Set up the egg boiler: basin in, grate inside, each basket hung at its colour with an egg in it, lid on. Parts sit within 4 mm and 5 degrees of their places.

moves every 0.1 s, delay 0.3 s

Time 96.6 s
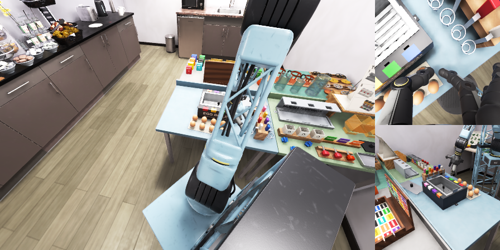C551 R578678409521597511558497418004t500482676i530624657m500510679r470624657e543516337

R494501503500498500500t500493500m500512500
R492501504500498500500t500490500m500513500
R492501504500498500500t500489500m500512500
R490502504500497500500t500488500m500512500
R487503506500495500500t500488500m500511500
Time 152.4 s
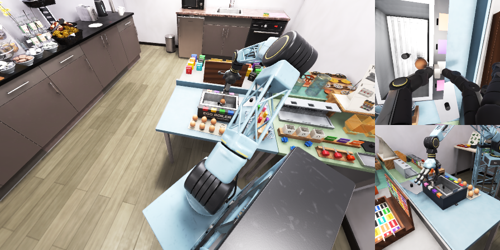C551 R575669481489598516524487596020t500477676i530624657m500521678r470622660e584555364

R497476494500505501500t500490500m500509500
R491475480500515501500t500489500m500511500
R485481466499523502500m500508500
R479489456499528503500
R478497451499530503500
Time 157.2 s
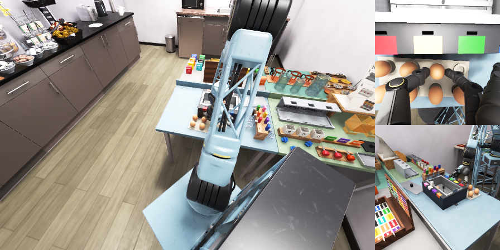C551 R549693420510597522596497472033t500471676i530625657m500527679r470625657e540523351

Ri500493506m500488496r500493506
Rt500508498i500492506r500492506
Ri500492506r500492506
Ri500492506r500492506
Ri500492505r500492505
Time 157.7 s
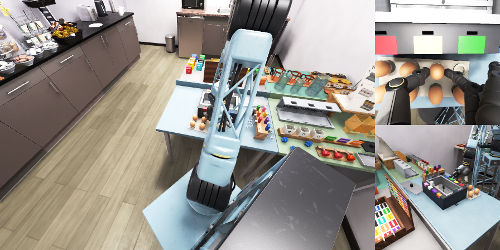C551 R549693420510597522596497472031t500471676i530615665m500526678r470616664e540523352

Ri500492505r500492505
R499494500
R499485500i500494504r500493504
R500471500
R501457500
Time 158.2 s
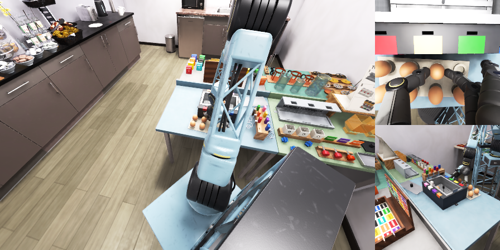C551 R548692420510597522596497472031t500471676i530605672m500526678r470605672e540523351

R504446499500499500500i500499500r500497501e499478455
R509441498499497500500i500502499r500497501e490477453
R516447497499493500500i500501499r500497501e488482458
R526466496500489501500i500499500r500496501e497490471
R534482494500487501500i500499500r500497501e505496483
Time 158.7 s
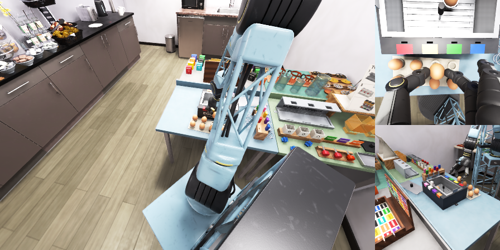C551 R551666420510597523597496475031t500471676i530602674m500526678r470598675e540513331

R538488494500487500500i500498501e509498490
R539492494500486500500i500497501e510500494
R540497493500485500500e513502499
R542500493500484500500e515504501
R543499492500484499500i500497501e521505500
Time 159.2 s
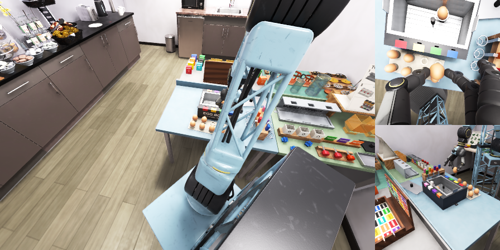C551 R570658416503597524600497499031t500471676i530599675m500526678r470595676e541510321

R544500492500483499500e527506498
R546500492500483500500
R550500491500481500500
R555500490500479499500
R560500490500478499500
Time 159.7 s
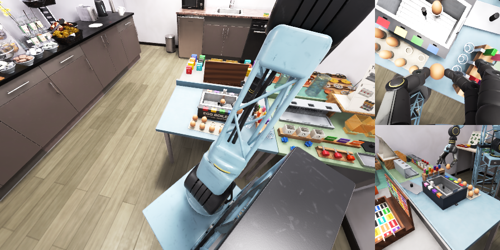C551 R591658413496597524596497527031t500471676i530595676m500526678r470595676e554513320

R565500489500476500500
R568500488500474500500
R568500488500474500500e541524506
R566502489500475500500e531525518
R562512491500476499500e527528529
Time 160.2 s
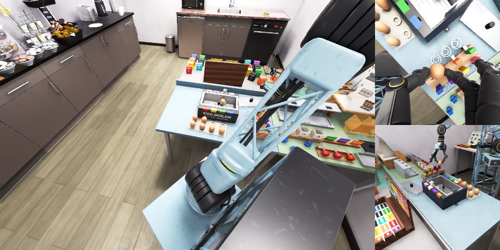C551 R623657407487597521576497565031t500471676i530595676m500526678r470595676e577522319

R557525491500478499500e525532535
R537541494500486499500e519531536
R515550498500494499500e515526527
R502543500e512518515
R500530499e508511507
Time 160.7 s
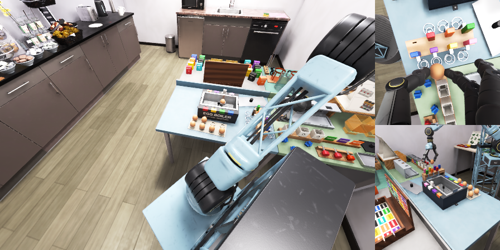C551 R654671402478597514543497590031t500471676i530595676m500526678r470595676e592538333

R499514500e503505503
Re500501501
hold
hold
R499500500
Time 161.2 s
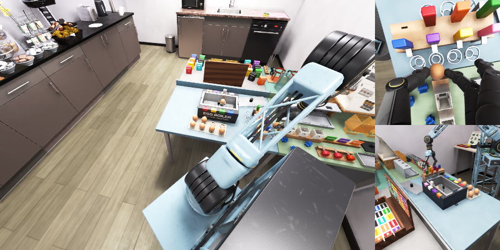C551 R655681402479597514543497590031t500471676i530595676m500526678r470595676e596544338

hold
hold
hold
R493504503
R486509505500500501500
R484515506501500502500
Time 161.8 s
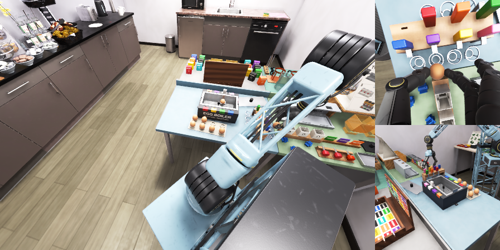C551 R654681402480597514543496590031t500471676i530595676m500526678r470595676e596543338

R488518504
R494519501
R498516501
R500510500
hold
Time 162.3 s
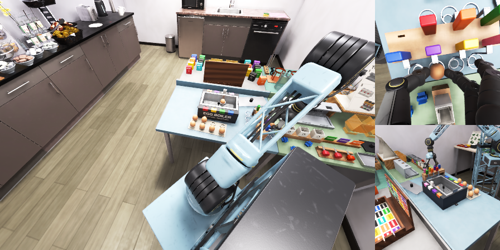C551 R648689405478596514543497590031t500471676i530595676m500526678r470595676e597546340

hold
hold
hold
hold
R500500500
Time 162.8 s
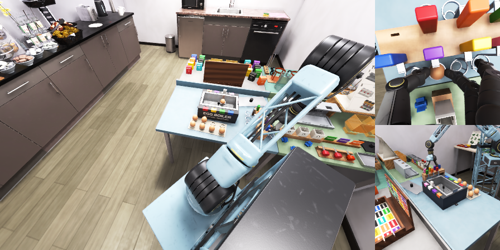C551 R648692405478596514543496590031t500471676i530595676m500526678r470595676e598547341

hold
R500501500
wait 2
R500500500
R500501500
hold
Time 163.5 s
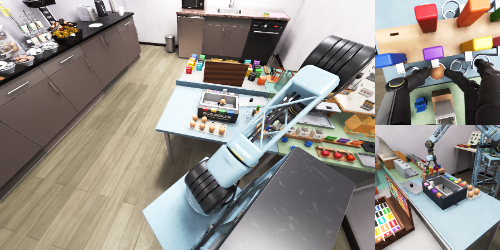C551 R648693405478596514543496590031t500471676i530595676m500526678r470595676e598547341

hold
R500501499
hold
R499501500
R499502500
hold
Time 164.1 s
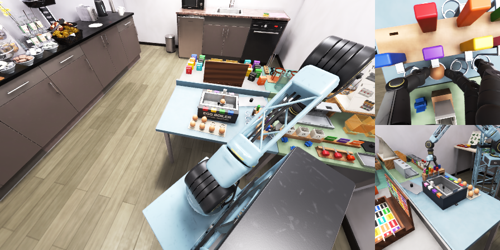C551 R649693405478596515543496590031t500471676i530595676m500526678r470595676e598548341

hold
R500500500
hold
hold
R499500500t500509497m500490497
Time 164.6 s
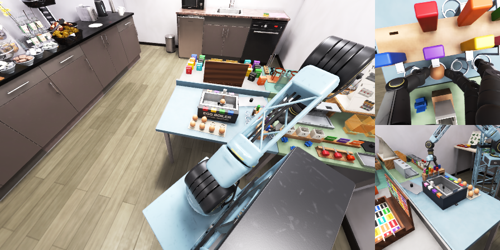C551 R649693405478596515543496590031t500471676i530595676m500525678r470595676e598548341

hold
hold
R500500500500501500500
R500500500500502500500
R500500500500503500500
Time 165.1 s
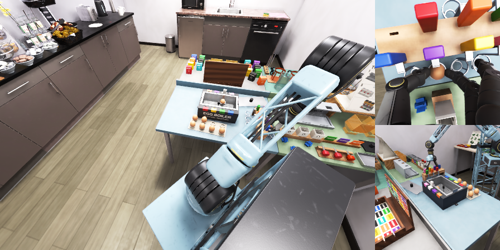C551 R648693405478596515543496590031t500472675i530595676m500526678r470595676e598548341

R500501500500503500500
R500501500500502500500
hold
hold
R499500500
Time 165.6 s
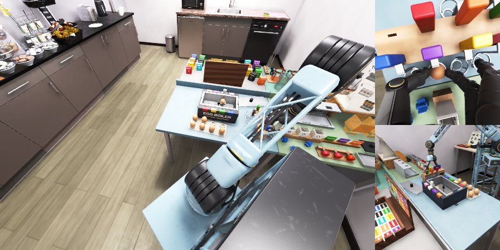C551 R648693405478596515547497588031t500472675i530595676m500526678r470595676e598547341

hold
R500500500
hold
R500500500
hold
hold
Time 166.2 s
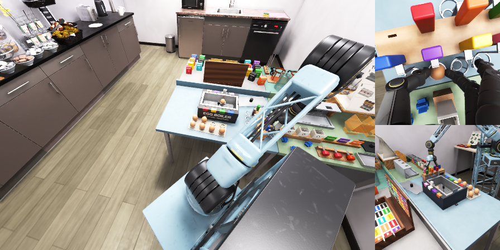C551 R648693404478596515547497588031t500472675i530595676m500526678r470595676e598547341

Rt500504499m500494499
Rt500500501m500499500
Rt500499500m500501500
hold
Rt500499499m500501499
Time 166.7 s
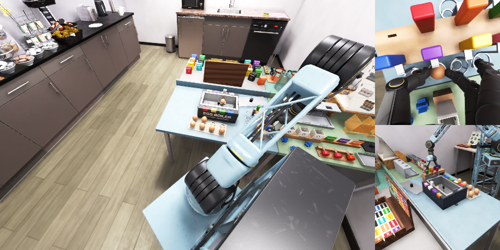C551 R648693405478596515547497588032t500471675i530595676m500527678r470595676e598547341

Rt500499500m500501500
Rt500497500m500503500
Rt500497500m500502500
hold
Ri500514493m500501500r500514493
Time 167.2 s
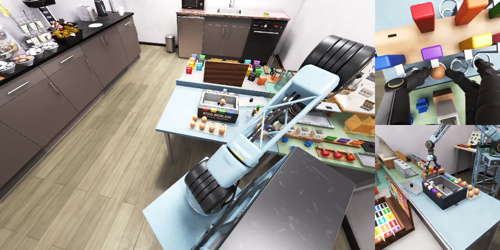C551 R648693405478596515547497588036t500469675i530595676m500529678r470595676e598547341

Ri500520489r500517491e497500503
Ri500520488m500501500r500517490e493500510
Ri500515489r500516489e490500514
Ri500511491r500513490e488500516
Rr500510492e488501517
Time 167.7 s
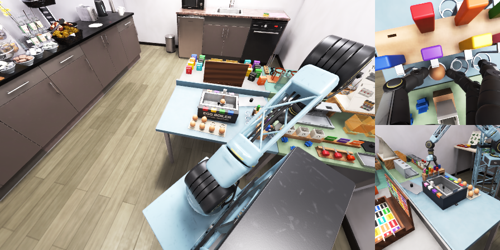C551 R648693404478596515547496588040t500467675i530610669m500531678r470608670e596547342

Ri500505496r500506495e488501516
Re488502516
Re488503517
R499500500e488503517
Re488504517
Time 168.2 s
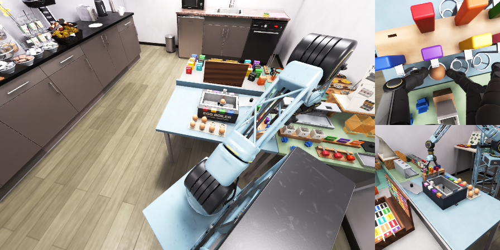C551 R648693404478596516547496588041t500467675i530624657m500531678r470624658e590548351

Re488505517
R499499500e488505516
R500493500e490500509
R500485500
R500475500499495498500
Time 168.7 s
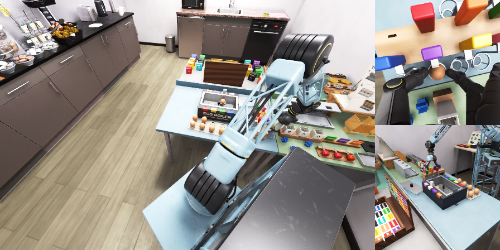C551 R648693404478596516547496588041t500467675i530625657m500531678r470624657e583550359

R500468500499489497500
R498460501499480494500
R498456500499473492500
R495461500499470491500
R494473499500468490500
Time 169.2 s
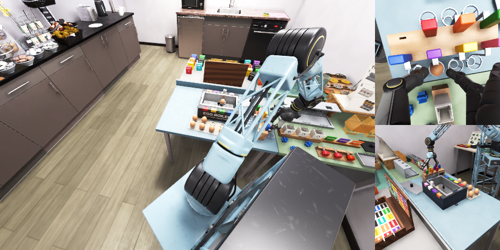C551 R648681404480597513537496593041t500467675i530625657m500531678r470624657e577543357

R491485498502468490500
R489493498503468491500
R489498497504468491500
R489500497505468492500
R489499496507468493500
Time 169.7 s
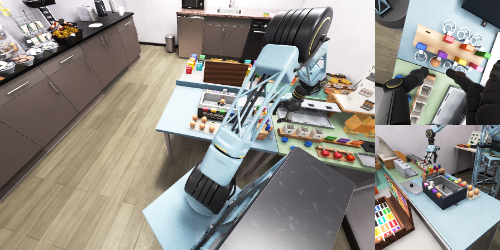C551 R645666404493600506479492597041t500467675i530625657m500531678r470624657e568531349

R489499496508468494500
R489500496508468494500
R490500497509468495500
R491500497509470497500
R493500496508474498500
